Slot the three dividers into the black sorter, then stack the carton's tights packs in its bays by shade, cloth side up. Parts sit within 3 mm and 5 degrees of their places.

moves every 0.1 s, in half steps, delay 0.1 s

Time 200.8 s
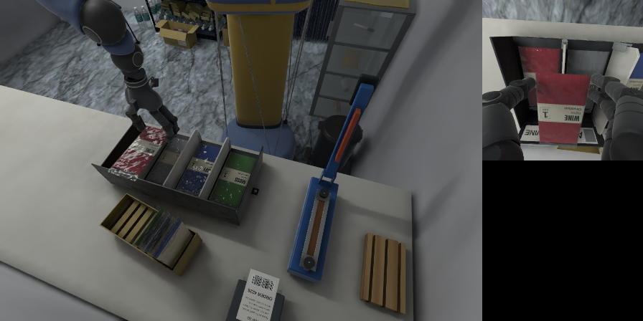C557 R418656380495599489594501465096t500440677i515559678m485559678e336522430

Rt500499500i500497500m500499500
Rt500505500i500496500m500497500
Rt500508500i500493500m500494500
Rt500510500i500489500m500490500
Rt500510500
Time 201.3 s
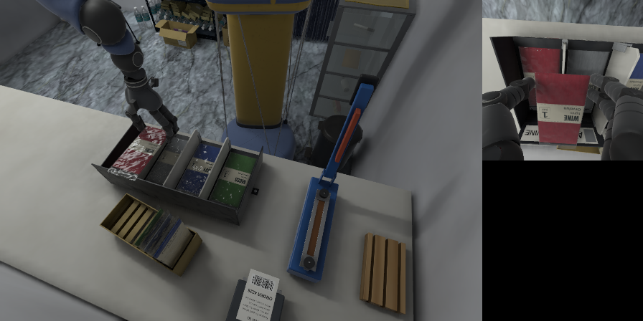C557 R418656380495599489594501465096t500439677i515557678m485558678e336522430

Rt500511500
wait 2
R503494502
R502492504
R504486505
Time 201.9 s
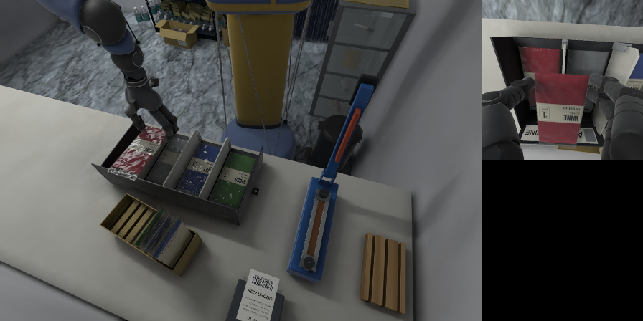C557 R418656380495599489594501465095t500438677i515556678m485556678e336522430

R504480508
R501476516
R496476529503500500500
R484480553507498497500
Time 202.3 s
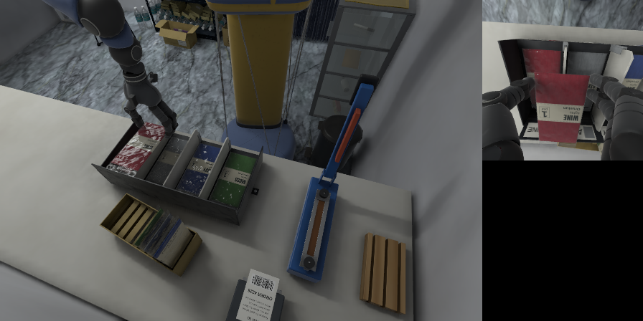C557 R418652383495599489594501465095t500438677i515556678m485556678e335521432

R476488574510498497500e463502562
R473496589510498497500e457508573
R479500588508496499500e461512568
R491506577506498499500e474518550
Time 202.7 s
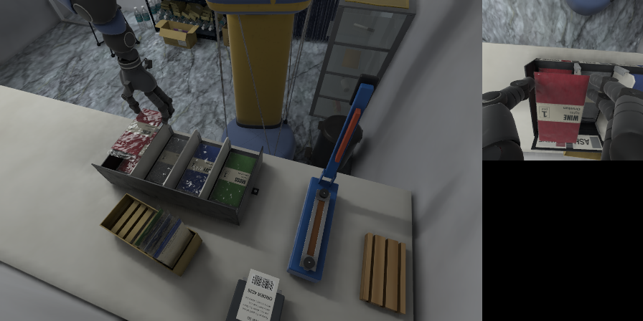C557 R413651401498600496595501467095t500438677i515556678m485556678e327521446

R507512566e482514532
R512528548503500500500e495526511
R511542530e495540506
R505558511
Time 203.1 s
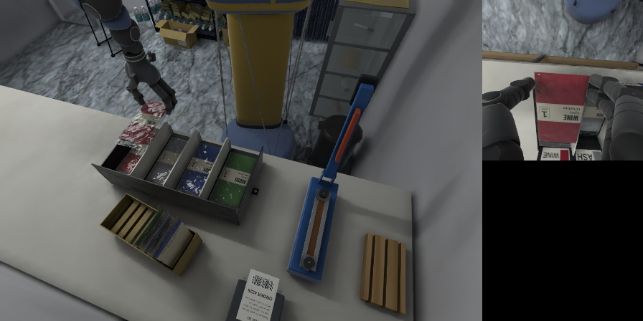C557 R414657411498600497595501468095t500438677i515556678m485556678e325526448

R500564497
R497558493e498540499
R501548496e496536502
R501532498e495526506
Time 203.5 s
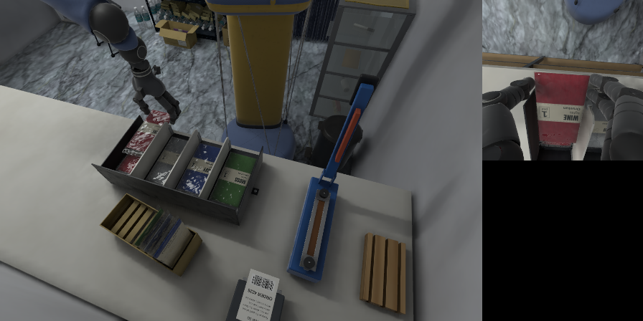C557 R413669410498600498595501468095t500438677i515556678m485556678e326535446

R503518500
hold
hold
hold
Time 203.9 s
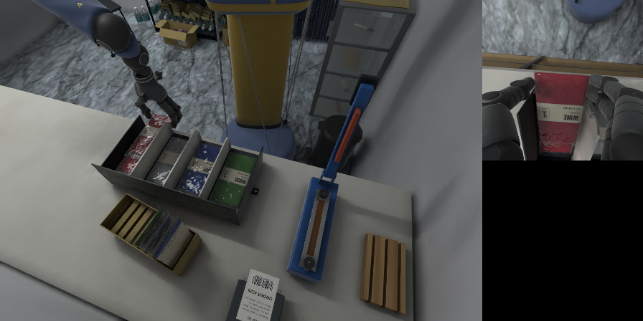C557 R413672410498600498595501468095t500438677i515556678m485556678e326536446

hold
R501502498
R500504497
R500506497
R501504498t500508500i500493500m500494500
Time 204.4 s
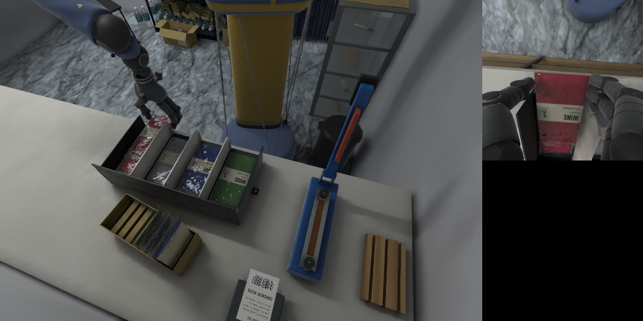C557 R413673409498600498595501468095t500438677i515556678m485556678e326537446

R503502500t500503500i500498500m500498500
Rt500499500i500501500m500501500
Rt500498500i500502500m500502500
Rt500497500i500503500m500504500
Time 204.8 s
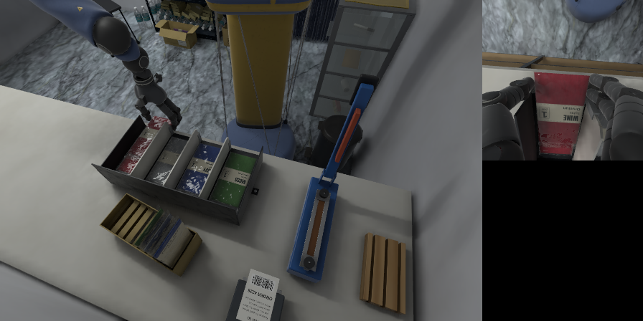C557 R413674408498600498595501468097t500437677i515557678m485557678e327537446

Rt500496500i500504500m500505500
R502498501502500501500t500493500i500509500m500509500
Rt500495500
Rt500498500i500506500
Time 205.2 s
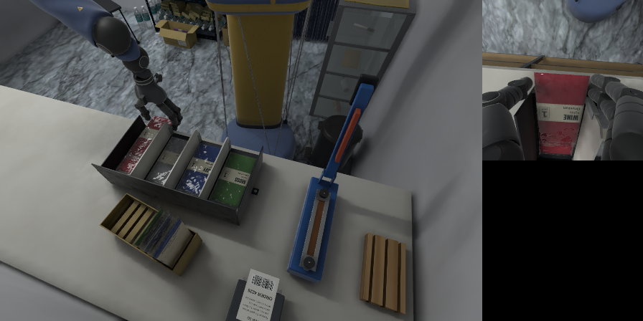C557 R413674409498600498595501468106t500433677i515561678m485562679e327537445

hold
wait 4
R506496512
R510494527e486516522
R518494550501502498500e485530534
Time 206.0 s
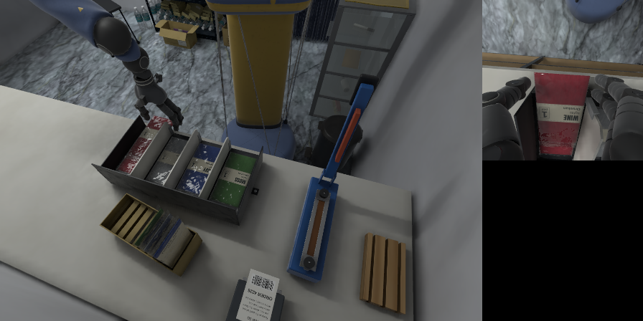C557 R413674410498600498595501468113t500431677i515567678m485567679e326538446

R520494568
R504494574501502498500
R478494568
R445496552
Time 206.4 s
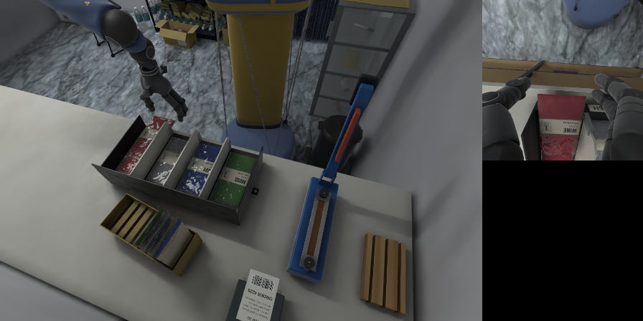C557 R415673423499600499594501466113t500431677i515567678m485567679e322542456

R426498531
R438498504
R464498482e490488535
R486498465502500501500
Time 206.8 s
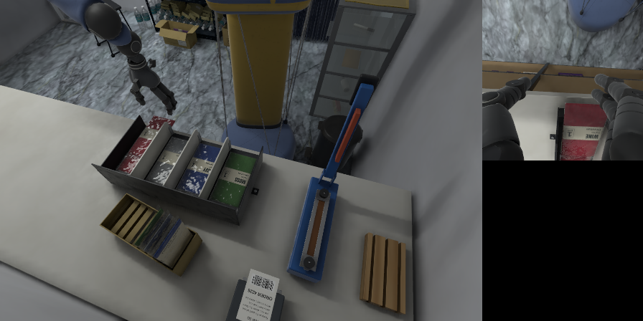C557 R402673428500600499594500466113t500431677i515567678m485567679e317540472

R490496459
R490496463
R488496465
R488498465
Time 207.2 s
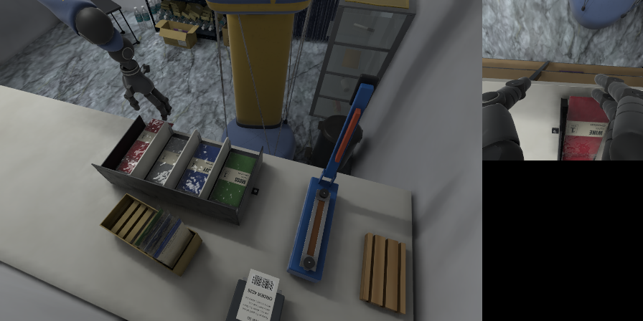C557 R400673420499600500594501466113t500431677i515567678m485567679e317539470

R488498465
R490498463
R490496466
R494496474
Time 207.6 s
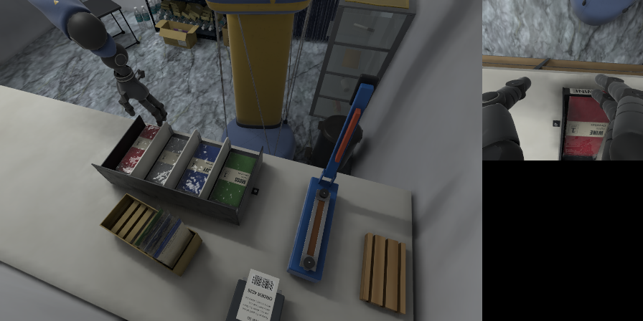C557 R396673412499600500594501466113t500431677i515567678m485567679e318539467

R496496482
hold
hold
hold
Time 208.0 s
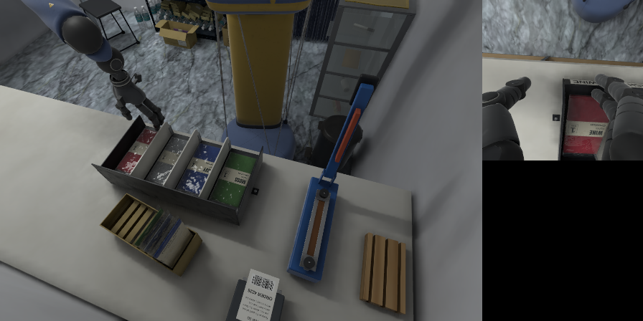C557 R395673408499600500594501466113t500431677i515567678m485567679e319539466

R502498501
hold
R502498501
R502498501
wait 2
R502492504
R504486505
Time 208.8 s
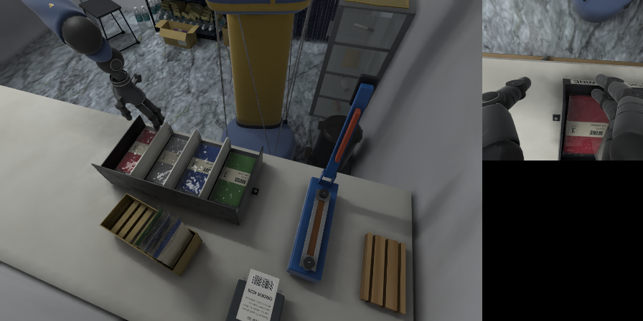C557 R395673408499600500594501466113t500431677i515567678m485567679e319539466

R504476508e496490512
R506466509e492482514
R509456509498498499500
R510450500496496499500
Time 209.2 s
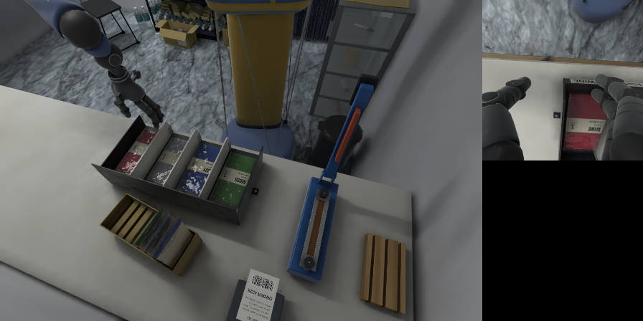C557 R395669410499600500594500466113t500431677i515567678m485567679e318537467

R512448484490490497500
R513450468485484494500
R516454450480480490500
R516454437475476490500
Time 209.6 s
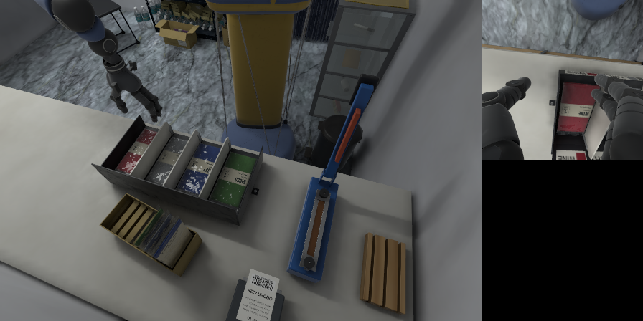C557 R397659406502600493596496473113t500431677i515567678m485567679e316534473

R516454430474474489500
R518456427474474489500
R520460428472476487500
R522464425472474487500e493502534
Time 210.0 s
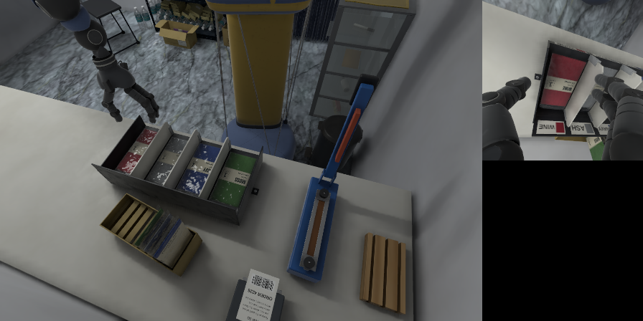C557 R401649389513596475599485495113t500431677i515567678m485567679e315534482

R520470424471474489500e497498525
R523472420471474489500
R524478419472474487500
R525482417472474487500
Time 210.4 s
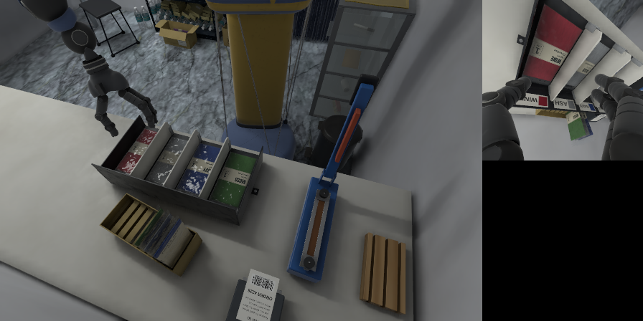C557 R405643373526588461596478517113t500431677i515567678m485567679e314534483

R525486414471474489500
R526488413471474489500
R529490412472474487500e507510466
R529490412472474487500e510508458
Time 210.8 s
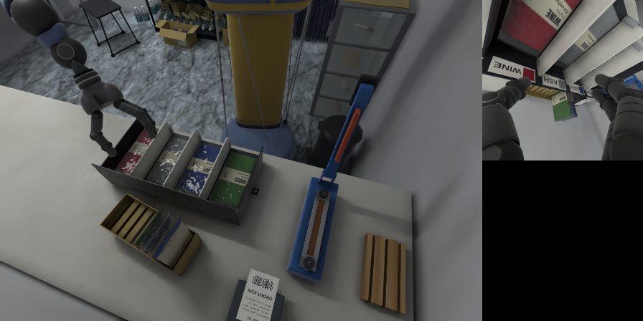C557 R410640354541577452589477539113t500431677i515567678m485567679e316536477

R527494411471474489500
R529498412469474488500
R529504415471476489500
R527506414471476489500
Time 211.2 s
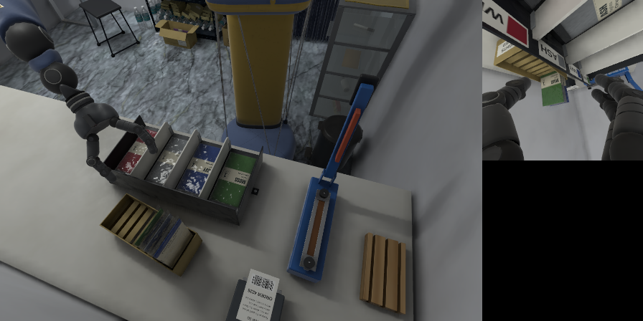C557 R415639337555566448579479557113t500431677i515567678m485567679e318538468

R530510413471474489500e530532423
R530516413471474489500e536536420
R532518415471476489500e542542414
R530522418474476489500
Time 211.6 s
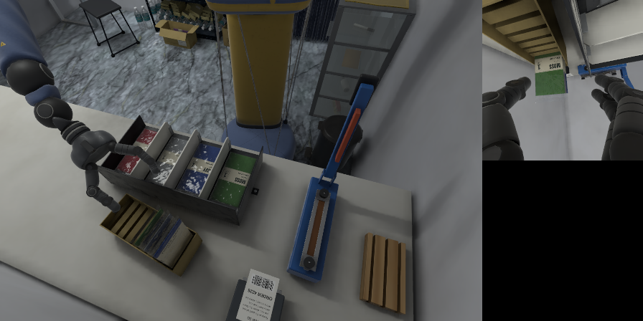C557 R421641316570549448564488576113t500431677i515567678m485567679e326546449

R528518424475478490500
R524514436479482492500
R519508457485488494500
R512504477490494497500
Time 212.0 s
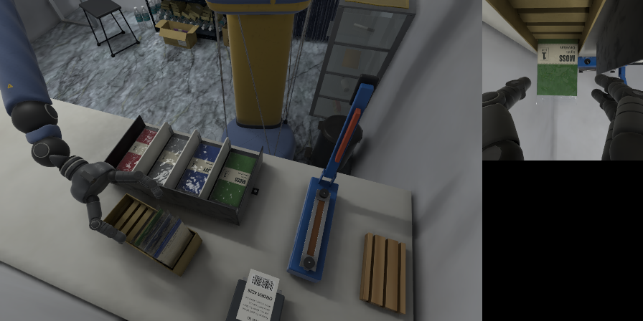C557 R426645302580537453552497586113t500431677i515567678m485567679e333552437

R506500492
R506498499498500499500
hold
R502498501
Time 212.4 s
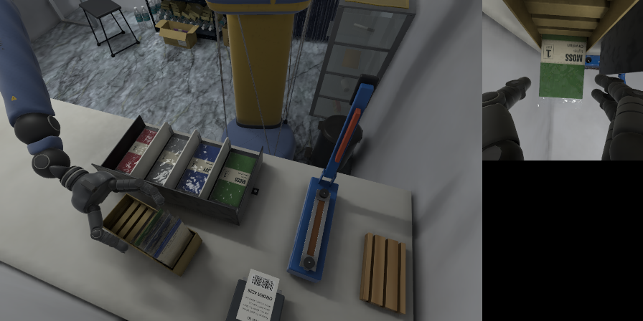C557 R427646299582534454549500587113t500431677i515567678m485567679e335555434

R502498501
R506498499
R512500497
R520504492
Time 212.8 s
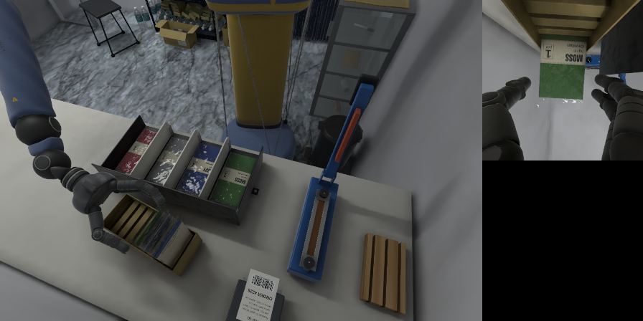C557 R428646298582534454549500587113t500431677i515567678m485567679e335556433

R528508488498500499500
R530508485
R529508487e520514475
R524504490e517510480
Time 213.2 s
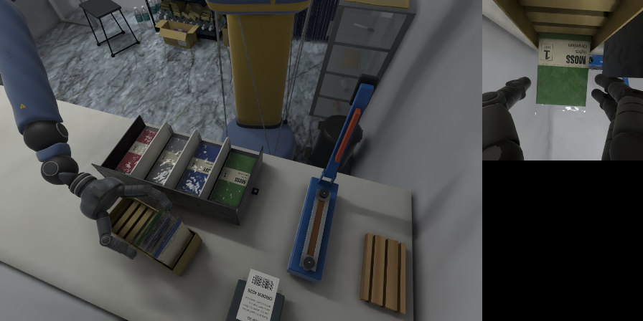C557 R434648295583533454549500587113t500431677i515567678m485567679e339558429

R515502496500502500500e510510490
R508498499e506510495
Re504510498
hold
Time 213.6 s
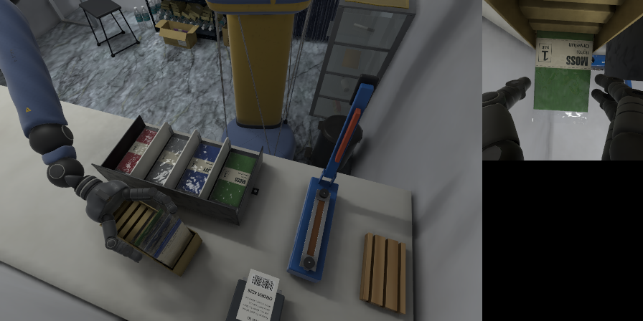C557 R436649294582533453549500587113t500431677i515567678m485567679e340559428

Rt500508500i500496500m500497500
Rt500515500i500488500m500489500
hold
Rt500508500i500488500m500489500
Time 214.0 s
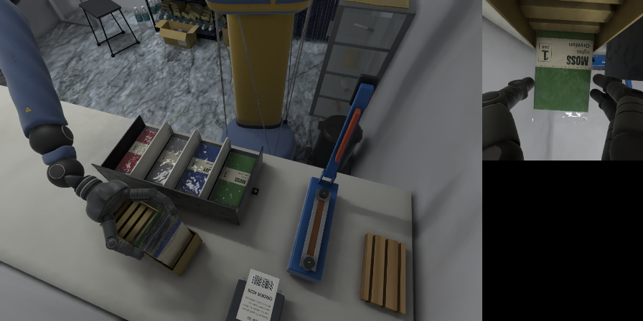C557 R436649294582533453549500587096t500441677i515561678m485559679e340559428

Rt500494500i500499500m500501500
Rt500498500i500496500m500501500
Rt500504500i500494500m500499500
Rt500507500i500493500m500495500
